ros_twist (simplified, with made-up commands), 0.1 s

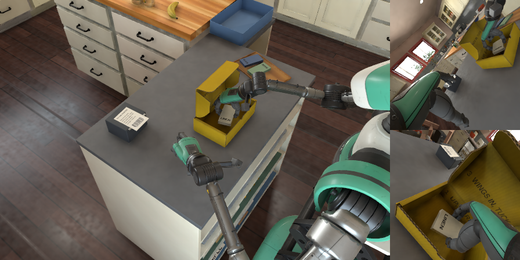R 559 -92 914, 2 -8 -100, 97 25 0, 48, tips 14 14 124, 23 77 125, 6 78 126, -10 43 56, -22 42 51. L 516 237 1020, 40 -8 -91, -72 59 -37, 92, tips 15 7 124, 24 -100 125, 6 -100 125, -10 -40 66, -21 -40 60. Base. Camera 125 715 1871, 39 -52 -76, -81 -59 0

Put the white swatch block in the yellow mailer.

right_twist: {linear: {x: 0.002, y: -0.004, z: -0.070}, angular: {x: 0.00, y: 0.00, z: 0.00}}
right_gripper: {position: 0.033}
right_thumb: {thumb_x: 0.000, thumb_y: 0.000, thumb_z: 0.000}
right_index: {index_x: 0.000, index_y: 0.000, index_z: 0.000}
right_middle: {middle_x: 0.000, middle_y: 0.000, middle_z: 0.000}
right_ring: {ring_x: 0.000, ring_y: 0.000, ring_z: 0.000}
right_little: {little_x: 0.000, little_y: 0.000, little_z: 0.000}
left_twist: {linear: {x: 0.000, y: 0.000, z: 0.000}, angular: {x: 0.00, y: 0.00, z: 0.00}}
left_gripper: {position: 0.092}
left_thumb: {thumb_x: 0.000, thumb_y: 0.000, thumb_z: 0.000}
left_index: {index_x: 0.000, index_y: 0.000, index_z: 0.000}
left_middle: {middle_x: 0.000, middle_y: 0.000, middle_z: 0.000}
left_ring: {ring_x: 0.000, ring_y: 0.000, ring_z: 0.000}
left_little: {little_x: 0.000, little_y: 0.000, little_z: 0.000}
cmd_vel: {linear: {x: 0.000, y: 0.000}, angular: {z: 0.00}}
